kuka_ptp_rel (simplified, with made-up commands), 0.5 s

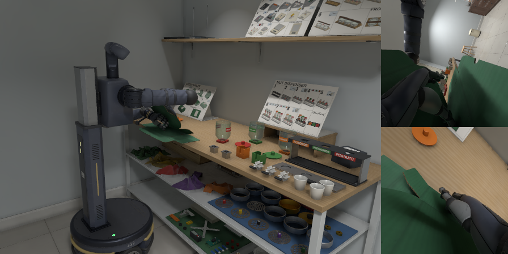R joints 88 19 -93 109 72 -88 94, 433 9 833, -36 2 -93, 93 -5 -37, 0, tips 65 95 80, 23 80 105, 5 83 115, -13 78 106, -31 68 91. L joints 15 31 -38 122 84 -47 -82, 385 -37 816, 43 -63 -65, 40 77 -49, 96, tips 7 9 122, 21 -104 125, 4 -106 126, -12 -107 122, -28 -105 102. Torso joints 581. Base. Camera -692 -1657 1354, 61 75 -26, 78 -62 2

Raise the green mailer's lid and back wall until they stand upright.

R: PTP_REL {A1 3.75, A2 1.70, A3 3.31, A4 -11.72, A5 4.47, A6 3.18, A7 -13.25}
R: SET_middle({middle_x 0.0, middle_y -2.7, middle_z -6.1})
L: PTP_REL {A1 1.40, A2 -0.21, A3 0.04, A4 -0.99, A5 1.19, A6 -1.45, A7 3.29}
L: SET_thumb({thumb_x 1.9, thumb_y 0.6, thumb_z 0.0})
